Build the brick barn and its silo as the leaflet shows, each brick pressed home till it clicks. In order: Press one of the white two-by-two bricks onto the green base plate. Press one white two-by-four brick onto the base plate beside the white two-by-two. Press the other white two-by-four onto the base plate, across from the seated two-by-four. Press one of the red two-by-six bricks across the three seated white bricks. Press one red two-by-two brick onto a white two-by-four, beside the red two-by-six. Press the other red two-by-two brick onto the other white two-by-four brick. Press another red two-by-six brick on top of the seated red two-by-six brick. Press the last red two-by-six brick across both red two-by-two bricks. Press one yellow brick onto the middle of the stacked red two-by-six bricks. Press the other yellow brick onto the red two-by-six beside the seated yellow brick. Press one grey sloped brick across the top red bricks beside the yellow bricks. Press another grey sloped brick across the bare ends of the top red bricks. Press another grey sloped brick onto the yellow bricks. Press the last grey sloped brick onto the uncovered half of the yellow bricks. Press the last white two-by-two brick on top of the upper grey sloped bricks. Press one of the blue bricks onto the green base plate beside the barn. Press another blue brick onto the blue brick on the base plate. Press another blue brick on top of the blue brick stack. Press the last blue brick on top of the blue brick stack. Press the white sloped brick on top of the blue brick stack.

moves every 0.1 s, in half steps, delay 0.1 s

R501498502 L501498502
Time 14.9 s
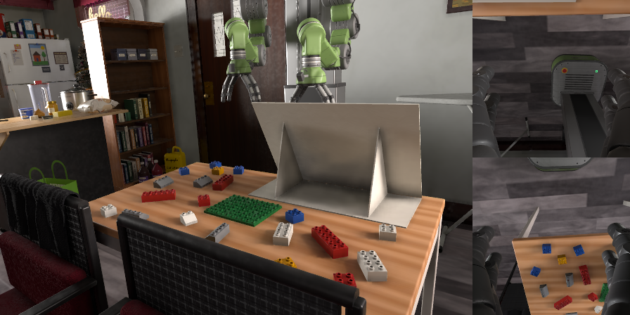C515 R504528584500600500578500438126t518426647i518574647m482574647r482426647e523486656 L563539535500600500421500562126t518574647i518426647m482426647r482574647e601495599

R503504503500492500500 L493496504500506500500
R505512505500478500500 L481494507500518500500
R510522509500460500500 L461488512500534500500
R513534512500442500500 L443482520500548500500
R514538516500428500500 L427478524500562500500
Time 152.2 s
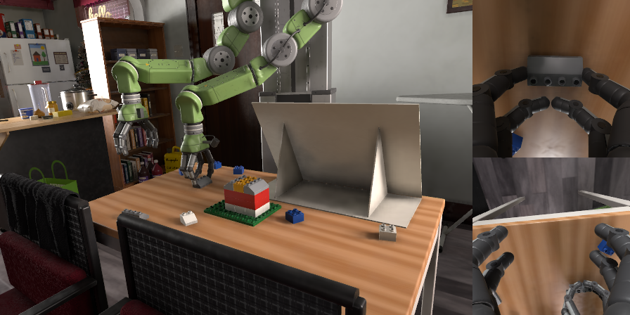C515 R414559529500600500565500576100t519442646i518558646m482557647r482443647e487492554 L465584513500600500449500414057t518540646i518467646m482494638r482505637e536489515

R509502474500480500500 L505458495500492500500t500460487
R513504454500466500500 L515448481500468500500t500461487
R515506436500452500500 L526448466500440500500
R520510420500440500500 L532456453500422500500
R521512408500434500500 L535466449500414500500
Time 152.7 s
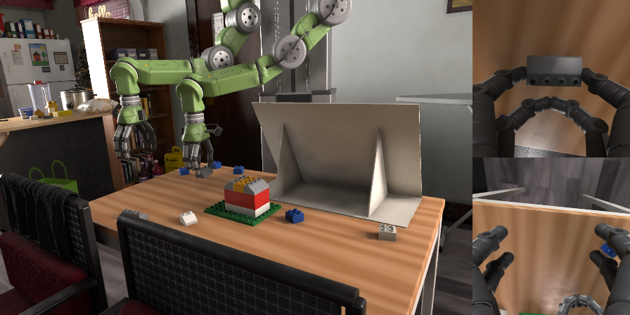C515 R417560519500600501544499590100t519442646i518558646m482557647r482443647e486492553 L468574509500600500470500405056t519539646i518467646m482494639r482504639e543491514

R524514403498432499500 L536470445500412500500
R524514403498434499500 L538472444501412498500
R526514404498434499500 L539470440501410498500
R527512402498434501500 L542470439500410500500
R527510402498434501500 L545468435500410500500
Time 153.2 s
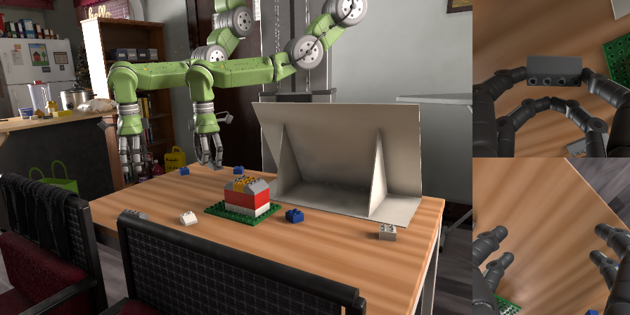C515 R423565493500600501482499598100t519442646i518558646m482557647r482443647e480491544 L478565494500600500549500413056t519539646i518467646m482494639r482504639e553492510

R529510400498434499500 L545468434500410500500
R529512402498436499500 L544470431499410498500
R528514404498436499500 L544474431499410498500
R525522416498442499500 L544478431500410500500
R523528432498454499500 L544480431500408500500
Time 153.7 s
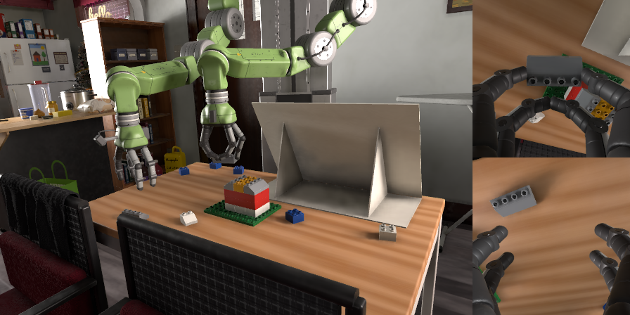C515 R430569467500600501429499570100t519442646i518558646m482557647r482443647e474488527 L489557476500600500598500480056t519539646i518467646m482494639r482504639e560490506

R516530457498470499500 L544484431499408498500
R508528479498486501500 L544488431498410499500
R503518497498496501500 L542498437498416499500
L538508444500424500500
R499498502498500499500 L527522462500446500500
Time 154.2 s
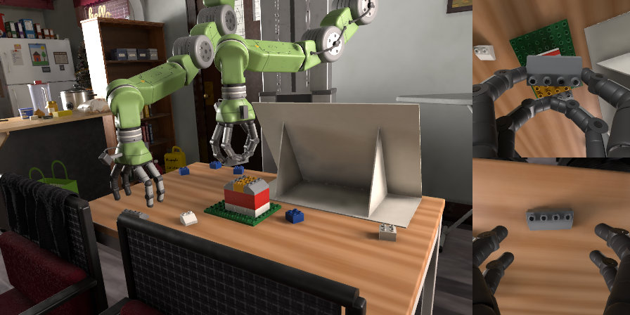C515 R434576456500600501413499550100t519442646i518558646m482557647r482443647e471486518 L502555456500600500576500565056t519539646i518467646m482494639r482504639e564487501

L514530479498470499500
L506522491
R501500502
L501500502
hold
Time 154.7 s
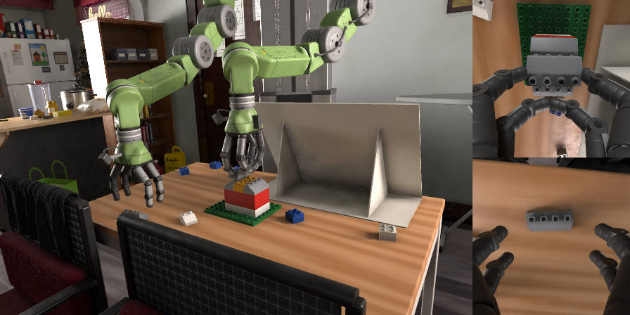C515 R434576456500600500413500550100t519442646i518558646m482557647r482443647e471486518 L505560451500600500562500579056t519539646i518467646m482494639r482504639e564488500

hold
hold
hold
L501498502
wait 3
L501506502500498500500
